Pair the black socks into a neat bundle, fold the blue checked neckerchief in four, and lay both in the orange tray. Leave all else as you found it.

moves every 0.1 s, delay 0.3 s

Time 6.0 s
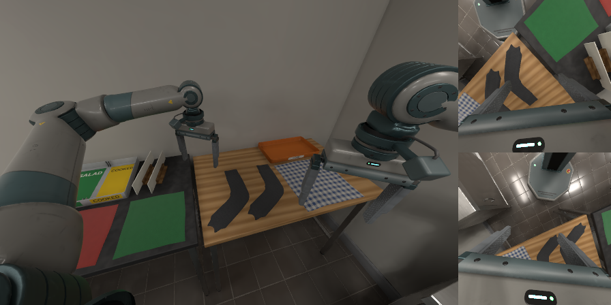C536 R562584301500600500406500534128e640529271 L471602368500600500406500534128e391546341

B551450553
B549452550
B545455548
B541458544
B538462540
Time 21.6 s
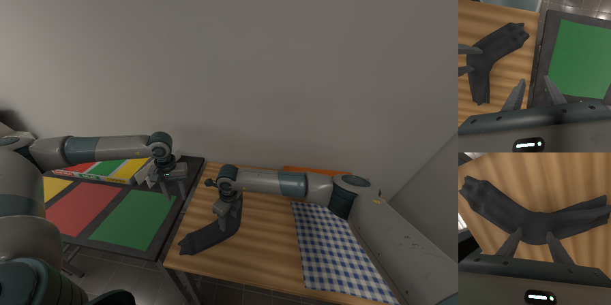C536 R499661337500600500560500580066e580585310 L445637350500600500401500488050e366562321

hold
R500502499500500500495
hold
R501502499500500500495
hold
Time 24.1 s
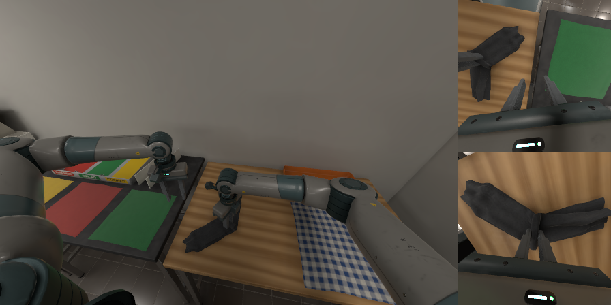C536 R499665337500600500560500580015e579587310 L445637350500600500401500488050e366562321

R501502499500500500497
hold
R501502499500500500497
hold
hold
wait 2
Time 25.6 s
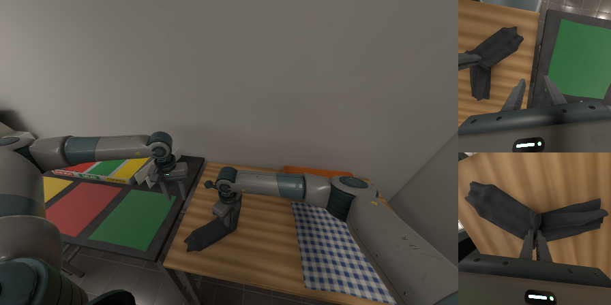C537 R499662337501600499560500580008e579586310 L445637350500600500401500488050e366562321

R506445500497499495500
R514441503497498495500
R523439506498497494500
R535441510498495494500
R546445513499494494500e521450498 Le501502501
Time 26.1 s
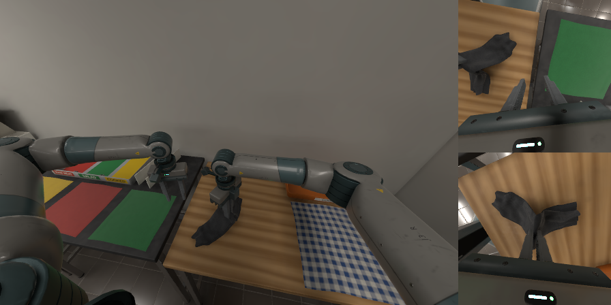C537 R500644337506600496559500581008e577575313 L445637350500600500401500487050e366562321

R554451516500492494500e528450494 Le500497501
R559455517501492494500
R561458518501491495500e533455488
R563460518501491495500e534455485
R566462519501491495500e535460483
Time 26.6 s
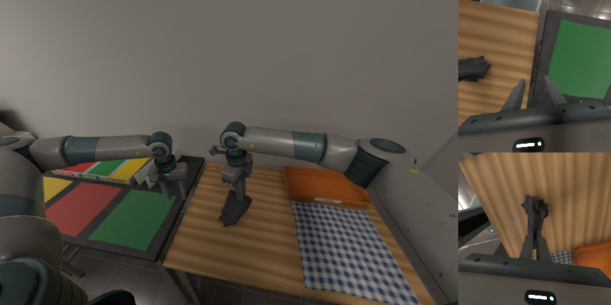C537 R515624342513599495553497585008e583558313 L445637350500600500401500488050e366561321

R567466519501492495500e533468483
R570471518501492495500e535479482
R572476518500493495500
R574482517500493495500
R575487516500494496500
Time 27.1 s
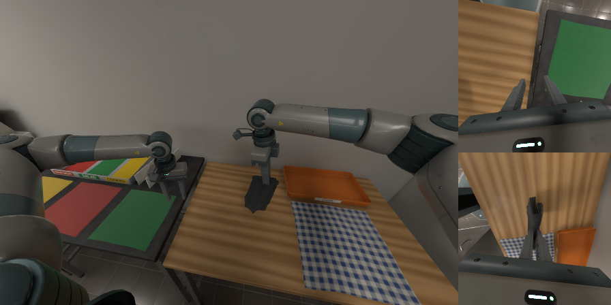C536 R539609349520598498543493590008e597542307 L445637350500600500401500488050e366560321

R575493515500494496500
R576496514500494496500
R575499514499495496500
R575500514499495496500
R575500514499495496500
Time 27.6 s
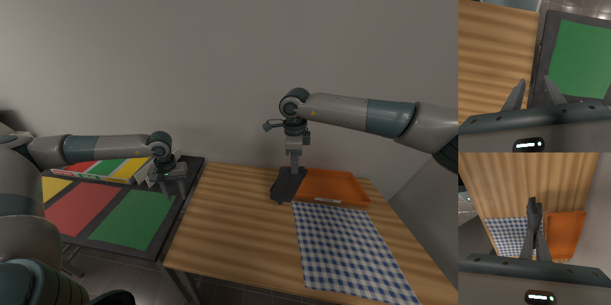C537 R566603356525597499535492593008e611538299 L445636350500600500401500487050e365560321

R575500514500495496500
R575500513500495496500
R575500513500495496500
R574501513500495496500
R573501514500495496500
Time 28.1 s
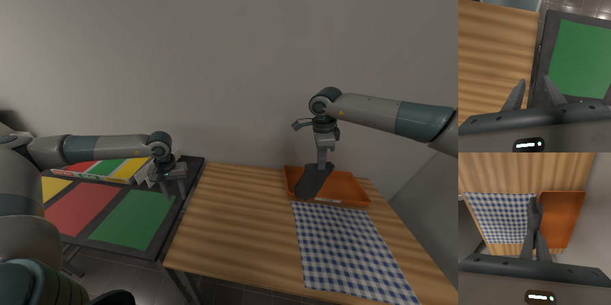C537 R595604362529596499529492595008e622539292 L445637350500600500401500488050e365560321

R574501514500495496500
R573500513500495496500
R573500513500495496500
R572501512500495496500
R566501512500496496500
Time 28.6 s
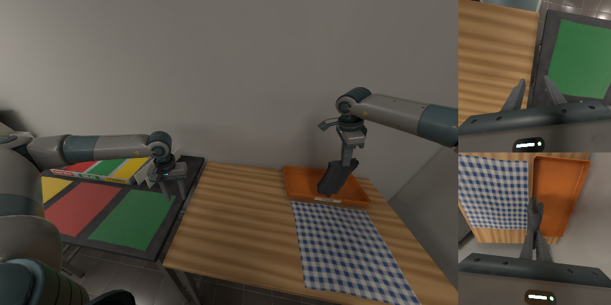C536 R622604368533594500523492597008e628540287 L445637350500600500401500488050e365560321

R556500510500496496500
R538499506
R521499503
hold
hold
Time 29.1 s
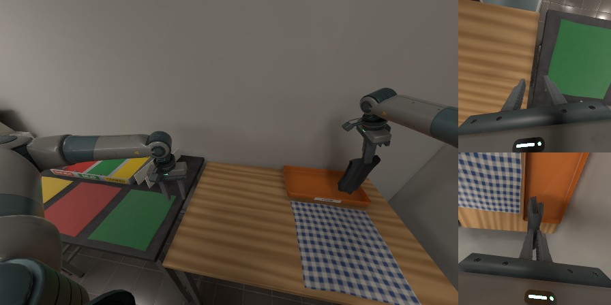C537 R647605373537593501518492598008e630542286 L445636350500600500401500487050e365560321

hold
hold
hold
hold
hold
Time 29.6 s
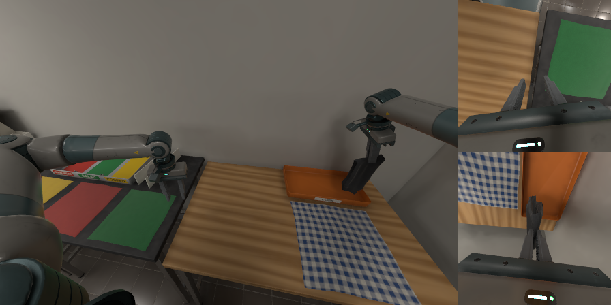C536 R651605373538592502517491598008e630543286 L445636350500600500401500487050e365560321

hold
R500499498500499500500
hold
hold
hold
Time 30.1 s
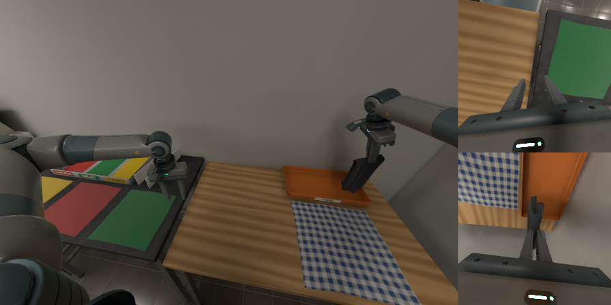C536 R651605373538592502517491598008e630543286 L445636350500600500401500487050e365560321

hold
R500505498
R499513498
R499526499
R499535501501500500500
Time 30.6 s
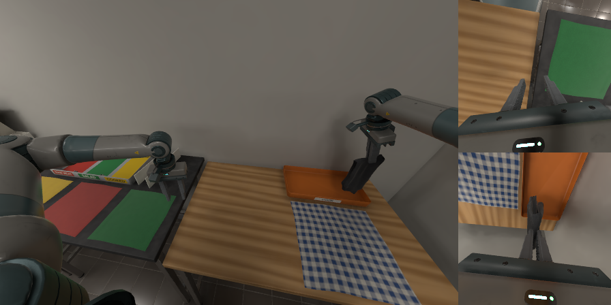C537 R651605373538592502516491598008e630543286 L445636350500600500401500488050e365560321

R500540507504500500500
R501540515507500499500
R503537523510499499500
R504533529512499498500
R505531532513499498500
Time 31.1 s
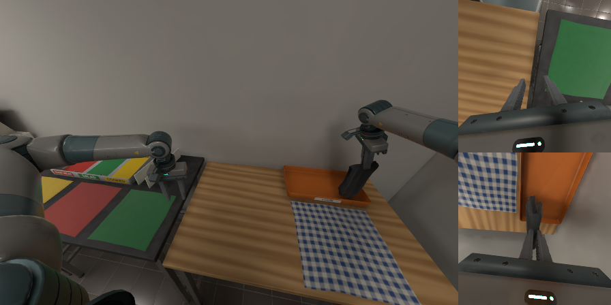C537 R651616374539592503516490598008e630548287 L445636350500600500401500488050e365560321

R505528533514500498500
R506528532513500498500
R506527531513500498500
R505527531513499498500
R505526529513499498500
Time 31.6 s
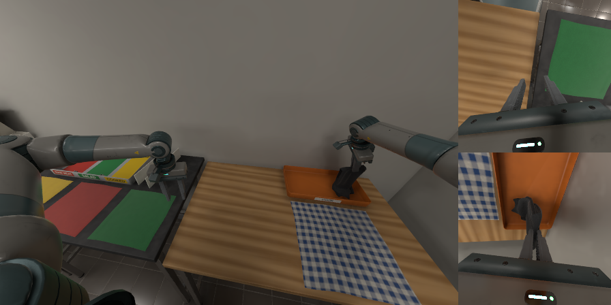C537 R652629386541590517516475595008e628556289 L445637350500600500401500488050e365560321

R504528522513499497500
R502530511512500498500
R500530496511500498500
R498529484509500499500e522511479
R496526475508499499500e527509476
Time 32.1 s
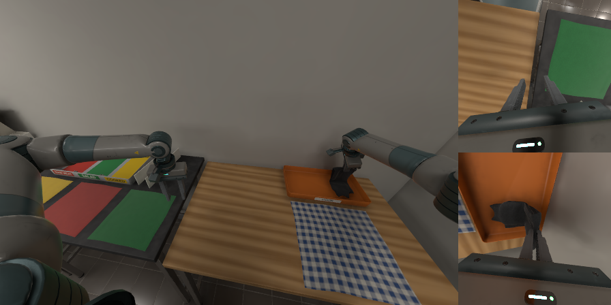C537 R654640397543585530515460590008e624565292 L445637350500600500401500488050e365560320

R496524470507499499500
R495521468506500500500
R495518468506500500500
R495515470506500500500
R496513472506500499500
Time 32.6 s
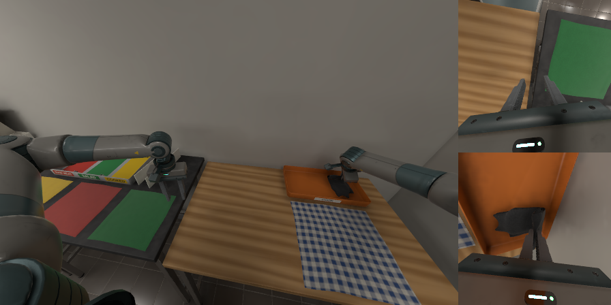C536 R653650391545580540514450585008e632569284 L445637350500600500401500488050e365560321

R496510477
R497507481504501500524
R497502486
R497498490501500500500
hold
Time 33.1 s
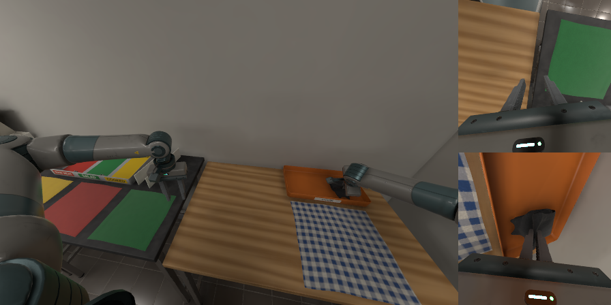C536 R651656381545577545513444582014e641572274 L445636350500600500401500487050e365560321

hold
R499498498
hold
hold
hold
hold
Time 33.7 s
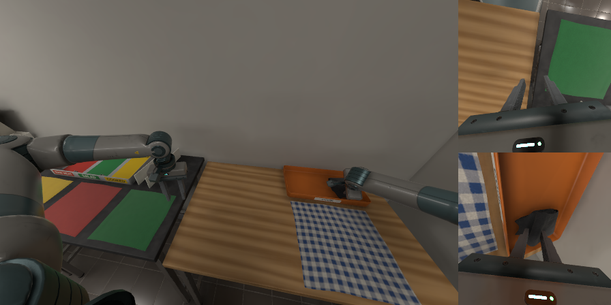C536 R650656378545576546513443581032e644572271 L445636350500600500401500487050e365560321

R500498498 L500496498
R499497498 L500492498
R498495496 L500485499
R496493495 L502479499500499500500
R495490493 L510475497500497500500
R493487492 L522475495500494500496
R493485489 L538485492500489500500
R492483487 L552496489500486500500
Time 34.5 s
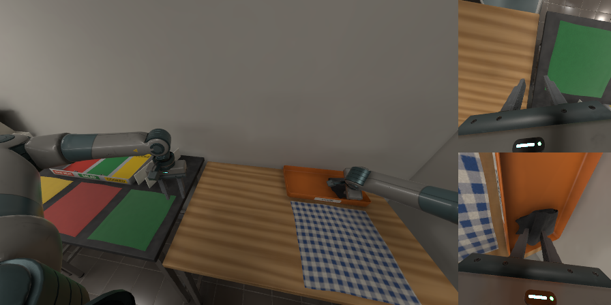C536 R650655377545576546513443581032e644571271 L445633350500600500401500487050e365559321

R492482482498500502500 L564506487500482500500
R493481477496499503514 L572511485500480500500e565504551
R496483469494498505500 L578513484500479500500e574505551
R499485462491497507500 L580513483500478500500
R502490455489496509500e517483472 L582512483500478500500
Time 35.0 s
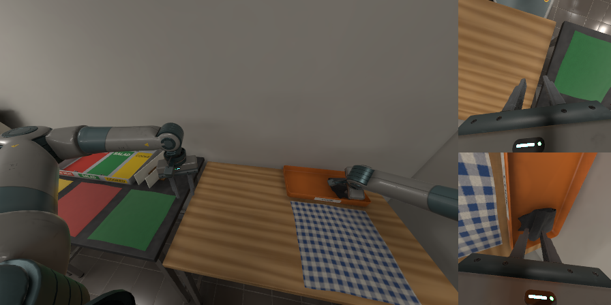C536 R647650374545576546513443581032e646568268 L458629347500600500403500474046e375558331

R503493451488496510500e517483470 L582512483501477499500
R504495448487496510500 L583512483501477499500
R503498446487497511500 L583512482501477499500
R503498446486497511500 L583512483500477499500
R503499446486497512500 L583511483500477499500
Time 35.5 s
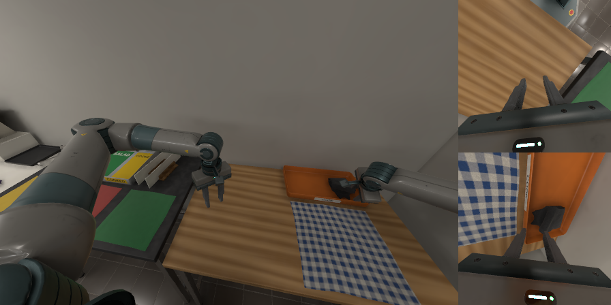C536 R646645360537584539515453587046e652563258 L488634342499600500415499448046e404561348

R503499447486497512500 L582512483500477499500
R503500447486498512500 L582512483500477499500e587514501
R503502447487498512500 L581512483501477499500e585512496
R502506448487499511500 L581513484501477499500e583512491
R502512452488499511500 L578516484501478499500
